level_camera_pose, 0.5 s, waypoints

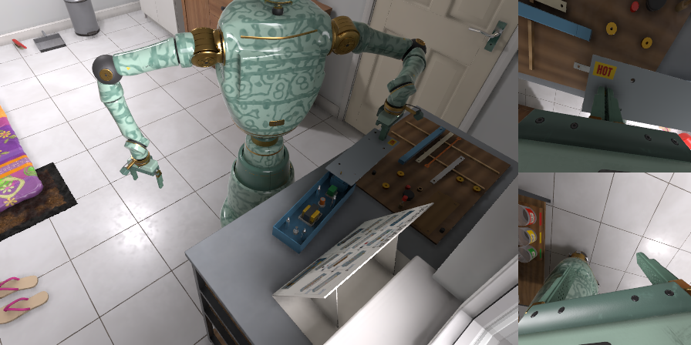R -425 1116 970, 0 100 0, -94 0 35, 110. L 485 854 986, 0 100 0, -69 0 -72, 3. Base. Camera 1798, 2 73 68, 100 -3 0
R394779492500600500406500535110 L621713496500600500431500428003 B500500500

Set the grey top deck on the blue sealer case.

L583715462498600499434498425000
